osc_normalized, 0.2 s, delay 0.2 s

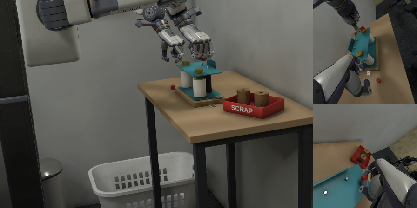R 564 -42 153, 0 -1 -100, 49 -87 1, 4, tips 18 33 106, 19 59 108, 7 45 63, -10 43 56, -22 42 51. L 513 189 110, 0 1 -100, -49 87 1, 21, tips 17 -21 106, 17 -72 107, 7 -43 74, -10 -40 66, -21 -39 59. Base. Camera -4 -1795 540, 21 94 -28, 97 -24 -8

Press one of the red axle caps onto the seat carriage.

[0.044, 0.060, -0.033, -0.004, -0.009, -0.105, 1.00, 0.000, 0.000, 0.000, 0.000, 0.000, 0.000, 0.000, 0.000, 0.000, 0.000, 0.000, 0.000, 0.000, 0.000, 0.000, -0.005, 0.016, -0.113, 0.005, -0.003, 0.365, 0.54, 0.000, 0.000, 0.000, 0.000, 0.000, 0.000, 0.000, 0.000, 0.000, 0.000, 0.000, 0.000, 0.000, 0.000, 0.000, 0.000, 0.000, 0.000]
